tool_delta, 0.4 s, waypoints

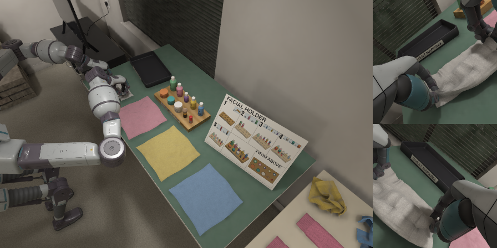R -420 1003 1012, 1 100 0, 68 0 73, 0, tips 22 53 150, 29 72 154, 6 68 153. L -561 1019 1163, 0 100 1, -89 0 -46, 0, tips 23 -64 150, 30 -83 154, 6 -58 151. Base. Camera 1054, -1 80 60, 100 1 0

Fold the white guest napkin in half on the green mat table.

R496517521505501500500t502520492i500483493m501493496 L498487507494501500500t501483492i499515496m500503498 B500500500
